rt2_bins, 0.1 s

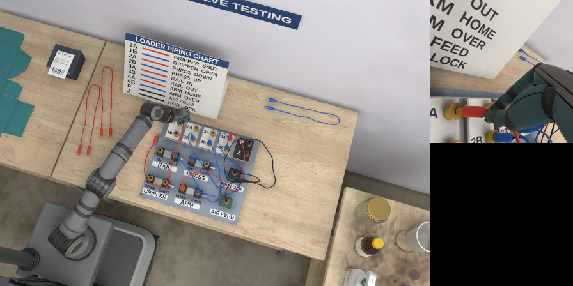R 626 -254 98, -15 -15 -98, 71 -70 0, 0, tips 14 32 105, 14 44 106, 5 37 55. Base. Camera 34 -540 1957, 28 7 -96, 30 -96 2

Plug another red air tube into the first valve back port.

0 129 130 128 128 128 128 255 128 128 128 128 128 128 128 128 128 128 128 128
